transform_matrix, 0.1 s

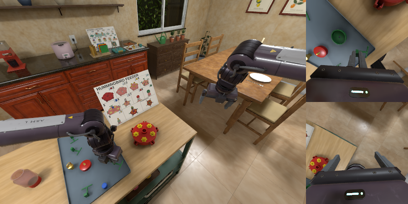R 548 -340 284, 27 -11 -96, -38 -92 0, 110. L 387 173 90, 1 0 -100, -32 -95 0, 8. Base. Camera 139 -5 678, 75 -5 -66, -7 -100 0
right matrix: 0.882 -0.385 0.272 0.548 -0.369 -0.923 -0.108 -0.340 0.293 -0.005 -0.956 0.284; gripper: 0.110
left matrix: 0.949 -0.315 0.007 0.387 -0.315 -0.949 -0.003 0.173 0.007 0.000 -1.000 0.090; gripper: 0.008
base: 0.000 0.000 0.000

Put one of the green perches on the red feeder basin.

right matrix: 0.882 -0.385 0.272 0.549 -0.369 -0.923 -0.108 -0.341 0.292 -0.005 -0.956 0.283
left matrix: 0.905 -0.426 0.004 0.409 -0.426 -0.905 -0.002 0.135 0.005 0.000 -1.000 0.100; gripper: 0.005
